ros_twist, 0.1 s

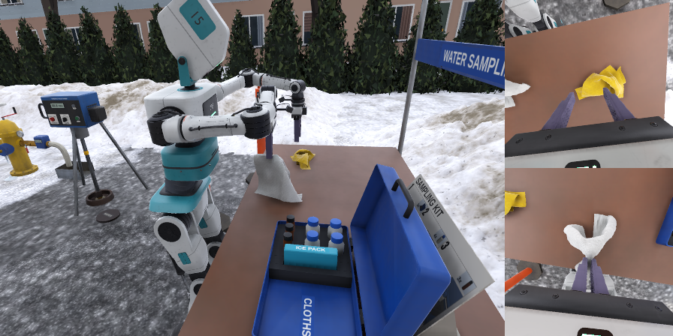R 368 39 191, -1 0 -100, -4 -100 0, 8. L 487 368 158, 1 0 -100, 12 99 0, 70. Base. Camera 479 -1127 667, -15 90 -42, 99 14 -5

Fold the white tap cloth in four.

right_twist: {linear: {x: 0.008, y: 0.004, z: -0.085}, angular: {x: 0.00, y: 0.00, z: 0.00}}
right_gripper: {position: 0.006}
left_twist: {linear: {x: 0.000, y: 0.000, z: 0.000}, angular: {x: 0.00, y: 0.00, z: 0.00}}
left_gripper: {position: 0.070}
cmd_vel: {linear: {x: 0.000, y: 0.000}, angular: {z: 0.00}}
